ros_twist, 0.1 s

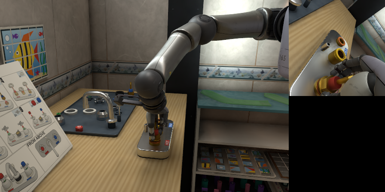R 501 -11 58, 0 0 -100, -47 -88 0, 30, tips 13 18 104, 20 62 106, 4 60 105, -8 33 49. Base. Camera 622 707 396, -12 -95 -29, -99 12 1

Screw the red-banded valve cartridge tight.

twist: {linear: {x: -0.008, y: 0.004, z: -0.001}, angular: {x: 0.01, y: 0.01, z: 2.13}}
gripper: {position: 0.042}
thumb: {thumb_x: 0.000, thumb_y: 0.000, thumb_z: 0.000}
index: {index_x: 0.000, index_y: 0.000, index_z: 0.000}
middle: {middle_x: 0.000, middle_y: 0.000, middle_z: 0.000}
ring: {ring_x: 0.000, ring_y: 0.000, ring_z: 0.014}
cmd_vel: {linear: {x: 0.000, y: 0.000}, angular: {z: 0.00}}
